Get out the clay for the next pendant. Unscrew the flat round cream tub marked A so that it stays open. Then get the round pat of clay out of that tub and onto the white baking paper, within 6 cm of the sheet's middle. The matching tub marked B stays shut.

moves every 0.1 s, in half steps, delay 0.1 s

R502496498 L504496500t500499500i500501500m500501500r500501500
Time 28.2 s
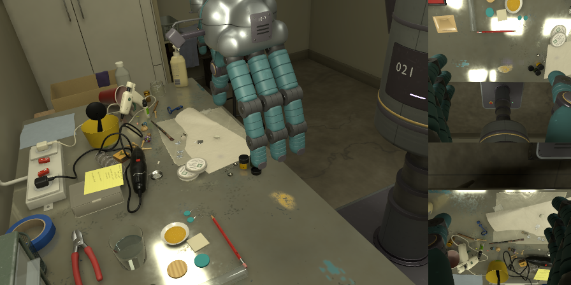C533 R490599541500600500541500409202t500381732i537616735m500616735r463616735e545413541 L507577391500600500460500592202t500620732i537383734m500383734r463383734e585409390

R493490475498508496500t500506500i500494500m500494500r500494500 L507504493500494500500t500494500i500506500m500506500r500506500
R478482438493522491500t500511500i500489500m500489500r500489500 L516518480500488500500t500488500i500512500m500512500r500512500
R469478411488532485500t500511500i500489500m500489500r500489500 L521528471500482500500t500489500i500512500m500512500r500512500
R466478405488534483500t500509499i500490499m500490499r500489499 L522530469500480502500t500490500i500511500m500511500r500511500
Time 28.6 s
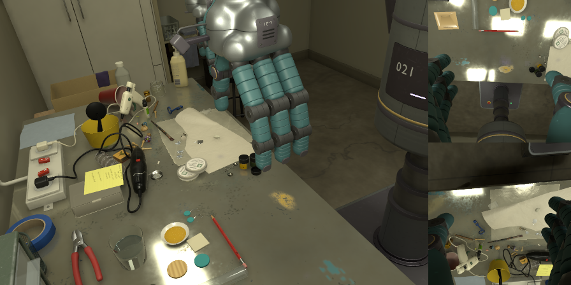C533 R487597533504600496531495405190t500389733i537607735m500607735r463607735e544414540 L509580389501600500455500589190t500611732i537393735m500393735r463393735e585410389

R469480409486532484500t500507499i500489499m500489499r500489499 L521528471500480502500t500493500i500511500m500511500r500511500
R474482415486532486500t500506500i500489500m500489500r500489500 L523526475500482500500t500494500i500511500m500511500r500511500
R476484420486534486500t500507500i500488500m500488500r500488500 L521526475500482500500t500494500i500511500m500511500r500511500
R477486422486534486500t500508500i500487500m500487500r500487500 L521526473500482500500t500493500i500511500m500511500r500511500
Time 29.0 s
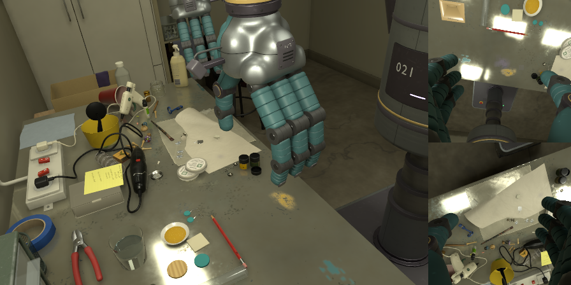C533 R481593514514598486506485401168t500398732i537594734m500594734r463594734e539418536 L513586383500600500442500582167t500602733i537407735m500407735r463407735e583412388

R477486426486532486500t500508500i500488500m500488500r500488500 L523528471500482500500t500492500i500511500m500511500r500511500
R479488428484532486500t500508500i500488500m500488500r500488500 L523528473498480500500t500491499i500511500m500511500r500511500
R480490432484534486500t500509499i500488500m500488500r500488500 L523528473498480500500t500491499i500511500m500511500r500511500
R482494438484534486500t500510499i500488500m500488500r500488500 L521526473500482500500t500491499i500512500m500512500r500512500
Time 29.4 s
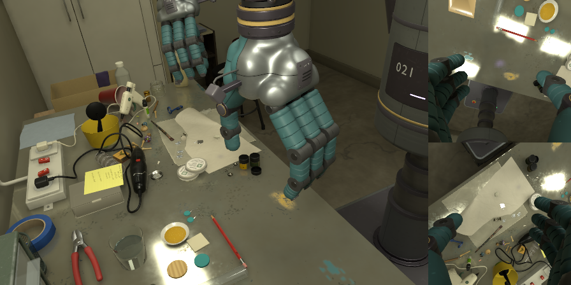C533 R475591497520594471476476406140t500408732i537577734m500577734r463577734e532425533 L517594377500600500430500571141t500591732i537422735m500422735r463422735e581415386

R485494439486534486500t500511500i500488500m500488500r500488500 L521526473500482500500t500490500i500512500m500512500r500512500
R487496441486534486500t500511500i500488500m500488500r500488500 L523528471500482500500t500489500i500512500m500512500r500512500
R489496445484534488500t500511500i500488500m500488500r500488500 L523528473498482500500t500489500i500512500m500512500r500512500
R490498449484534488500t500512500i500488500m500488500r500488500 L523528473498480500500t500489500i500512500m500512500r500512500
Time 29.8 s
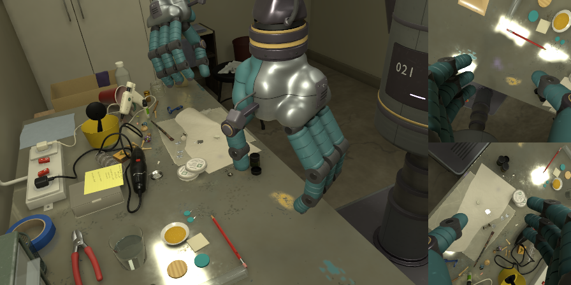C533 R472591484522588458451473417114t500421732i537562734m500562734r463562734e529430534 L521600371500600500421500561115t500580732i537436735m500436735r463436735e579418384

R492500451484534486500t500512500i500489500m500489500r500490500 L521526475500480500500t500489500i500512500m500512500r500512500
R492500453486534486500t500511500i500495500m500495500r500495500 L521526471500482500500t500489500i500512500m500512500r500512500
R495502456486534486500t500512500i500496500m500496500r500496500e485528508 L521526471500482502500t500488500i500512500m500512500r500512500
R495504458486534488500t500512500r500498500 L521526473500482502500t500488500i500512500m500512500r500512500
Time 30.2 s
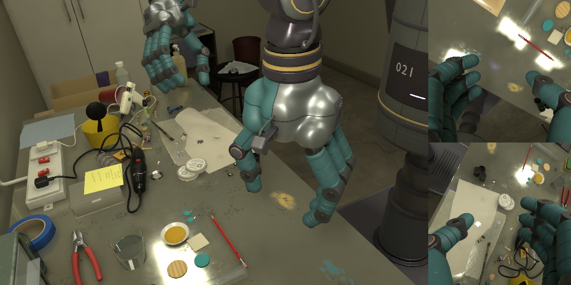C533 R470591474519582446430473434091t500434732i537553734m500553734r463553734e526434535 L525606366500600500413500549088t500567732i537451735m500451735r463451735e577421381

R497506462486534488500t500512500 L518518482500486500500t500488500i500512500m500512500r500512500
R500506464486534486500t500503500i500497500m500497500r500497500 Lt500488500i500513500m500513500r500513500
R500508466486534486500t500510498i500493499m500493499r500493499 L502498500498500500500t500488500i500513500m500513500r500513500
R500510468486534488500t500501500i500499500m500499500r500499500 Lt500488500i500506500m500506500r500506500
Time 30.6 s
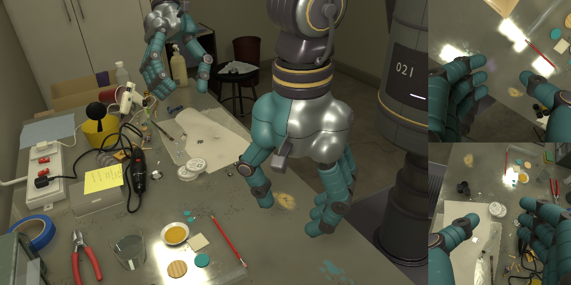C533 R469593466514576436415476453080t500442732i537551735m500551735r463551735e525437537 L527609363500600501410500544063t500555732i537464735m500464735r463464735e576423379

R502510469486534488500t500510499i500498500m500498500r500498500 Lt500488500i500505500m500505500r500505500
R505512471486536486500t500499501i500504501m500504501r500504501 L504496498t500488500
R505512473486536486500i500503500m500503500r500503500 Lt500488500
R505514477486534486500 Lt500499500
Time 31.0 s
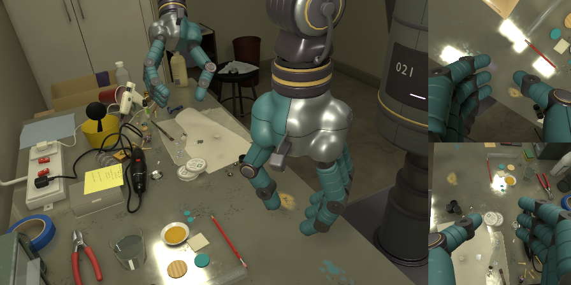C533 R468596459503568426403484481075t500447732i537550735m500550735r463551735e525443544 L527609363500600500410500544041t500540732i537470735m500470735r463470735e576423380

R505514477486534488500 Lt500494498i500504499m500504499r500504499
R506518479486534488500 Lt500497500i500500499m500500499r500500499
R510520481486534486500 Lt500495500i500499500m500499500r500499500
R510520483486534486500
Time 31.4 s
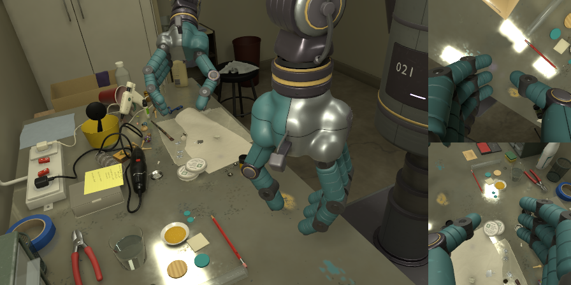C533 R468600454492561421400494506078t500446732i537552734m500552734r463552734e525449552 L527609363500600500410500544036t500535732i537472734m500472734r463472734e576423380

R508518483496534486500 Lt500498499i500501500m500501500r500501500
R510516483508530485500e500496496 Lt500490497i500506499m500506499r500506499
R512514480518526484500e496476468 Lt500498500i500499500m500499500r500499500
R510518481524524483500e493472457 Lt500496499i500501499m500501499r500501499
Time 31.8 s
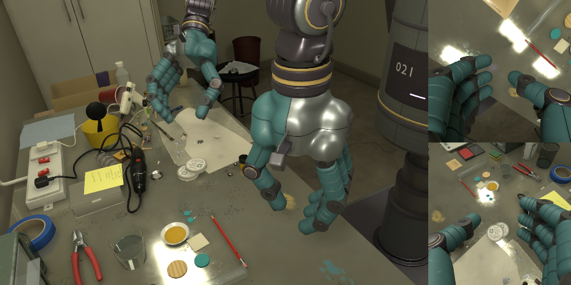C533 R469604450481565426404505529078t500446732i537552734m500552734r463552734e525450553 L527609363500600500410500544027t500529730i537474734m500474734r463474734e576423380

R508518483526524483500e492472453 Lt500503502i500497501m500497501r500497501
R508516485526524483500e489472445
R510520487528522483500e486476437
R510520487526522483500e485474421 Li500499500m500499500r500499500
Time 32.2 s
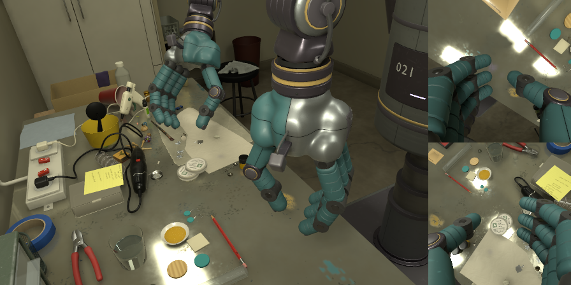C533 R470609448479579443412510546078t500445732i537552734m500552734r463552734e524444545 L527609363500600500410500544033t500532732i537471735m500471735r463471735e576423380

R508520487522520485500e482472401
R509514489519516488500e487468391
R507512491517512490500
R507512495515512492500
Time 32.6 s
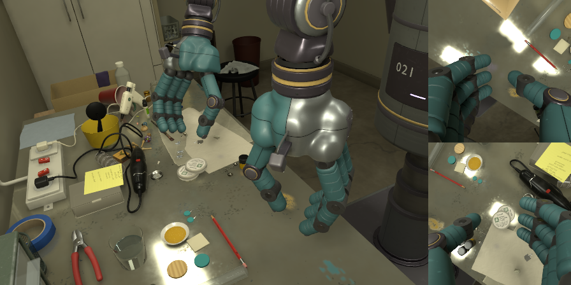C533 R471613447481587455419512558078t500445732i537552734m500552734r463552734e522440531 L527609363500600500410500544033t500532732i537471735m500471735r463471735e576423381

R505510493515512492500e500474365
R507512495515512490500e504476352
R507512491515512490500 L502498500
R507514493517512492500
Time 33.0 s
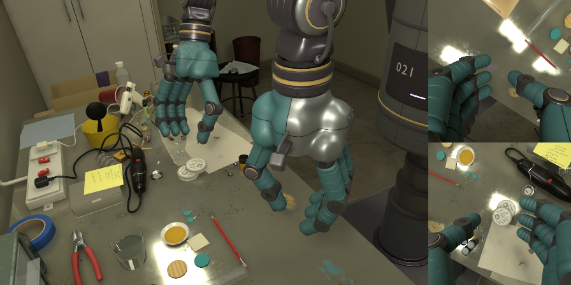C533 R471617446484592465425512566078t500445732i537552734m500552734r463552734e522434508 L527609363500600500410500544033t500532732i537471735m500471735r463471735e576423380

R505514493519514492500e522502344
R507518495519516490500e527514338
R507522495521516487500e531526335
R507526493524518485500e536544330
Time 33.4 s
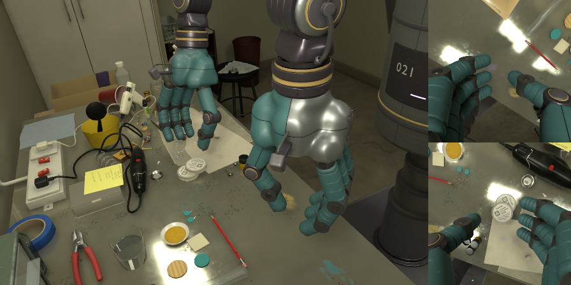C533 R472621446489597478435510576078t500445732i537552734m500552734r463552734e528434473 L527609363500600500410500544033t500532732i537471735m500471735r463471735e576423381

R507530493526522485500
R507534495528522485500
R506532497526520485500
R506520499519512492500
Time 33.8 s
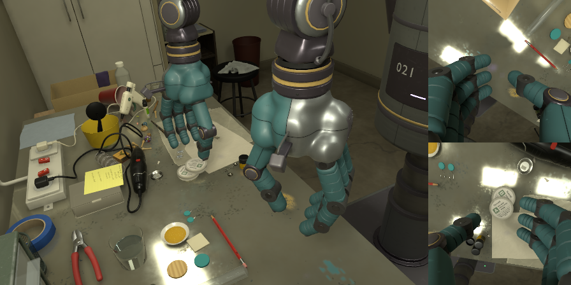C533 R473628445499600496449504586078t500445732i537552734m500552734r463552734e536447442 L527609363500600500410500544033t500532732i537471735m500471735r463471735e576423381

R504508502510504499500
hold
hold
R504498502500500500500
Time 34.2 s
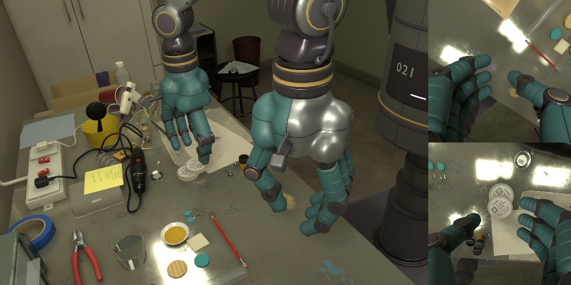C533 R473629446500600500451500587078t500445732i537552734m500552734r463552734e538451436 L527609363500600500410500544033t500532732i537471735m500471735r463471735e576423380

R502498500
hold
L502494502
hold
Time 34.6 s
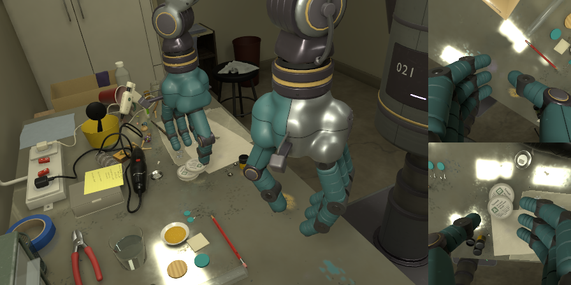C533 R473629445500600500451500587078t500445732i537552734m500552734r463552734e538451436 L527609363500600500410500544033t500532732i537471735m500471735r463471735e576423381

hold
hold
R498516500
R494534499
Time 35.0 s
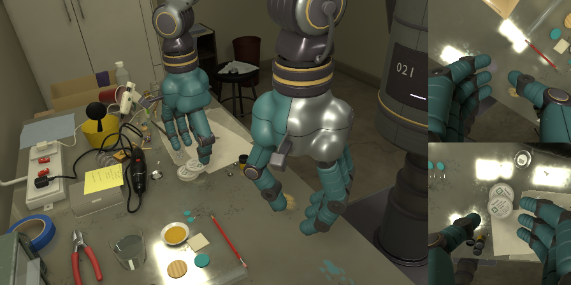C533 R473630445500600500451500587078t500445732i537552734m500552734r463552734e538452436 L527609363500600500410500544033t500532732i537471735m500471735r463471735e576423381

R494544499
R494538499
R500530500
R502522500
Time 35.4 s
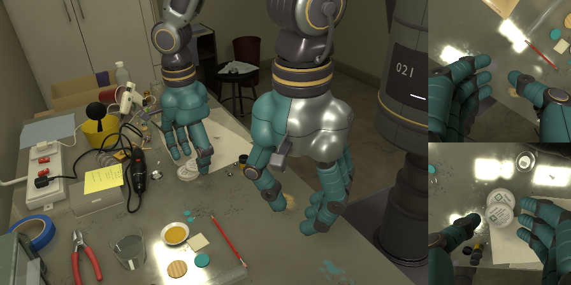C533 R472639445501600500451500587078t500445732i537552734m500552734r463552734e534460436 L527609363500600500410500544033t500532732i537471735m500471735r463471735e576423381

R502512502
hold
hold
hold
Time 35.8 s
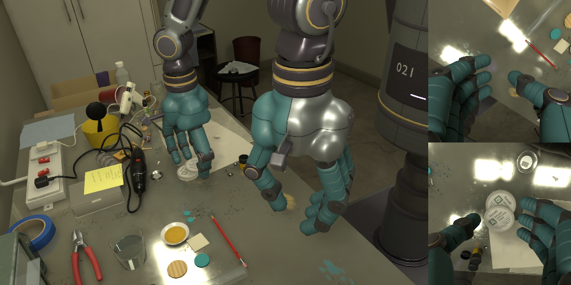C533 R472641445501600500451500587078t500445732i537552734m500552734r463552734e534461437 L527609363500600500410500544033t500532732i537471735m500471735r463471735e576423381

R502496500500500502500
hold
Rt500506500i500495500m500495500r500495500
Rt500511500i500489500m500489500r500489500
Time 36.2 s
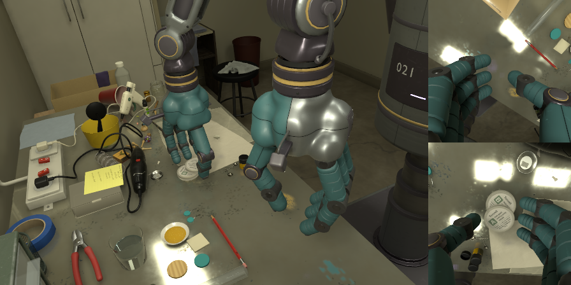C533 R472641445500600500451500587078t500446732i537552734m500552734r463552734e534460437 L527609363500600500410500544033t500532732i537471735m500471735r463471735e576423381

Rt500503499i500499500m500499500r500499500
Rt500507499i500497500m500497500r500497500
Rt500501500i500497500m500497500r500497500
Rt500499500
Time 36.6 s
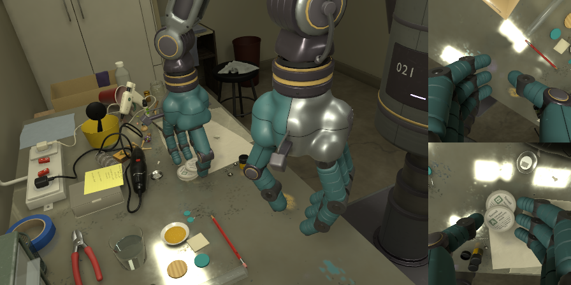C533 R472641445500600500451500587064t500453731i537545734m500545734r463545734e534460436 L527609363500600500410500544033t500532732i537471735m500471735r463471735e576423381

Ri500495500m500501500r500495500
Rt500504499i500499500m500499500r500499500
Rt500510498i500498499m500496499r500498499
Rt500515497i500496499m500493499r500496499
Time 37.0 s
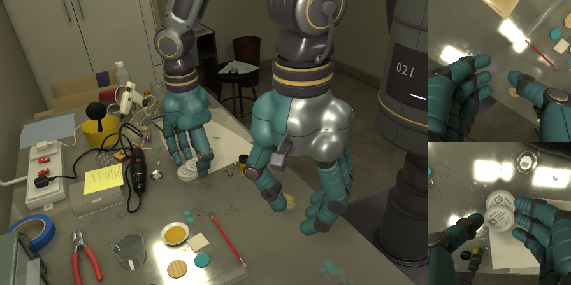C533 R472641445500600500451500587063t500453731i537541734m500545735r463541734e534460436 L527609363500600500410500544033t500532732i537471735m500471735r463471735e576423381

Rm500492498
Rt500512498i500496499m500490498r500496499
Ri500497500m500487498r500497500
Ri500497500r500497500
Rm500486497
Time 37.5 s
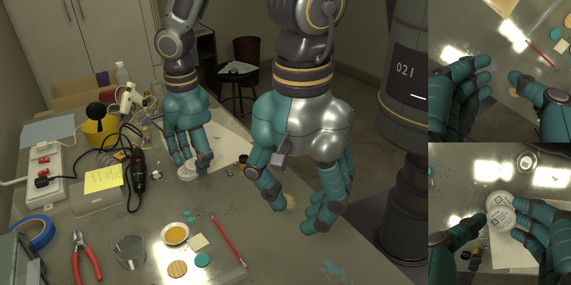C533 R472641445500600500451500587060t500459731i537536733m500547735r463536733e534460436 L527609363500600500410500544033t500532732i537471735m500471735r463471735e576423381

Rt500507499i500499500m500488498r500499500
Rt500505499i500501500m500489498r500501500
R502494502t500503500i500503501m500491499r500503501
Rt500502500
R502496502t500502500i500503501m500492499r500503501
Rt500502500m500493499
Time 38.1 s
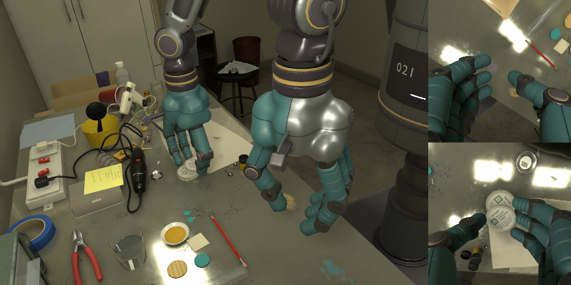C533 R472641445500600500451500587061t500457732i537537734m500546735r463538734e534460437 L527609363500600500410500544033t500532732i537471735m500471735r463471735e576423381

Rt500502499i500502500m500494499r500502500
R502494502t500501499i500502500r500502500
R502486502
R504476498t500503499m500493499
R514454486500494500500t500506499i500499500m500492499r500499500
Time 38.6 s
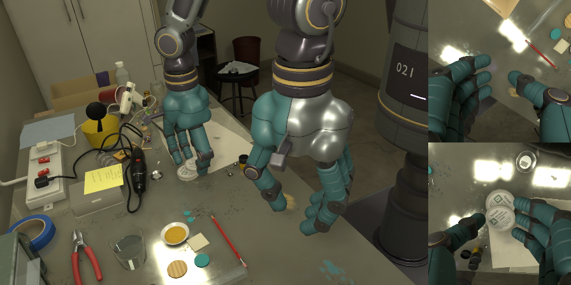C533 R472639445500600500451500587061t500455732i537540734m500545735r463540734e535458437 L527609363500600500410500544033t500532732i537471735m500471735r463471735e576423381

R529438472500488500500t500510498i500497499m500491498r500497499
R543440453500484500500t500512497i500496499m500490498r500496499
R553458441500482498500t500510498e546474462
R559480435502482498500t500507498i500499500m500492498r500499500
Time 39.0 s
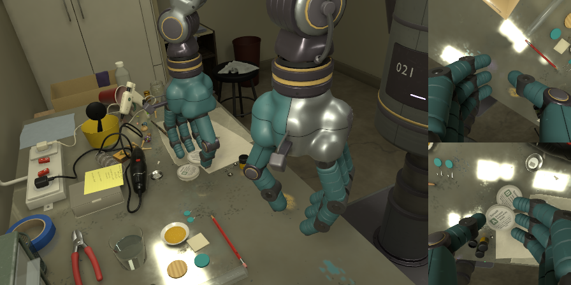C533 R478629438499600499443500582059t500458732i537537733m500545735r463537734e543448433 L527609363500600500410500544033t500532732i537471735m500471735r463471735e576423381

R558494433502482498500t500505499i500501500r500501500
R560508432500482498500t500503500i500502501m500493499r500502501
R559520435500482498500t500502500m500493499
R554536443500482498500i500502501m500494499r500502501
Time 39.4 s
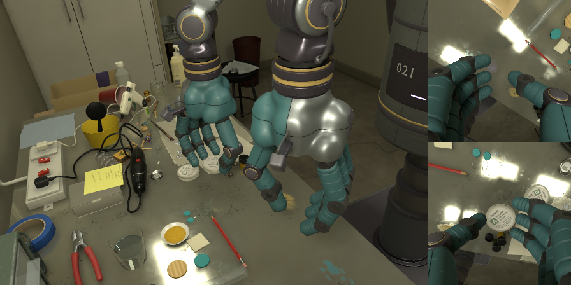C533 R490629424500600500433500574060t500457732i537538734m500545735r463538734e551447425 L527609363500600500410500544033t500532732i537471735m500471735r463471735e576423381

R546548450498482498500t500502499
R530552466498486500500
R520550480498492500500t500502499i500501500m500495499r500501500
R511538491
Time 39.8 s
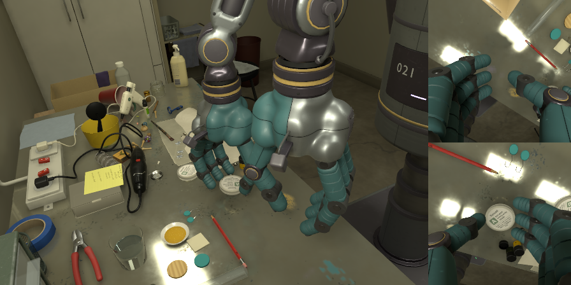C533 R498639415500600501425500566061t500456732i537539734m500545735r463539734e552455420 L527609363500600500410500544033t500532732i537471735m500471735r463471735e576423381

R504526500t500504500m500494499
R500512502t500506499i500499500m500493499r500499500
Rm500492498r500498499
Rt500507498m500493498
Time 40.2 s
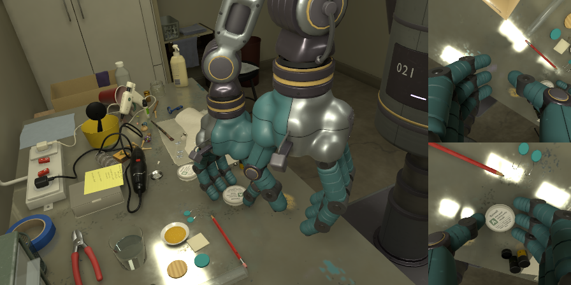C533 R499644414500600500425500566061t500456732i537539735m500545735r463539735e550457420 L527609363500600500410500544033t500532732i537471735m500471735r463471735e576423381

Rt500505499m500493499r500499500
Rt500504499m500495499
R500498502t500501500m500498500
R500496502t500499500i500501500m500500501r500501500
Rt500498500i500502500m500501500r500502500
Rt500497500i500503500m500502500r500503500
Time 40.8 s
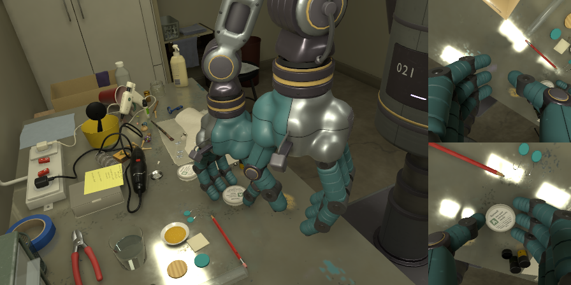C533 R499644414500600500425500566063t500455732i537539734m500546735r463539734e550457421 L527609363500600500410500544033t500532732i537471735m500471735r463471735e576423381

Rt500497500i500503500m500502500r500503500
R502496502t500494500i500508500m500506500r500507500
R502488502t500494500i500508500m500507499r500508500
R502476502r500507500
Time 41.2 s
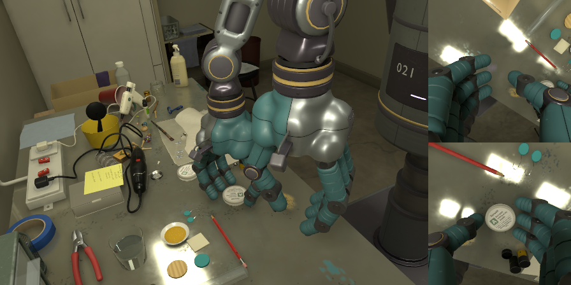C533 R499644414500600500425500566073t500450732i537546735m500551735r463545734e550457421 L527609363500600500410500544033t500532732i537471735m500471735r463471735e576423381

R500460502i500503500m500500499
R502450502t500499500m500497500
R502464502m500496500
hold
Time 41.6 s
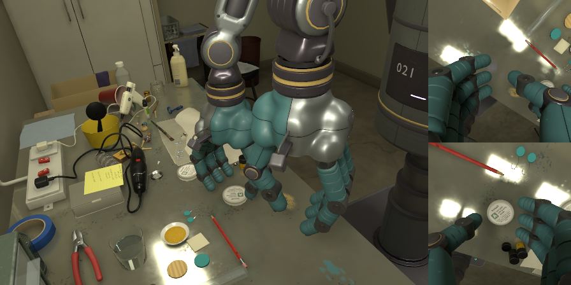C533 R499636414500600499425501566074t500448732i537549735m500551734r463549734e552450422 L527609363500600500410500544033t500532732i537471735m500471735r463471735e576423381

R500498502 L500498502
hold
hold
hold
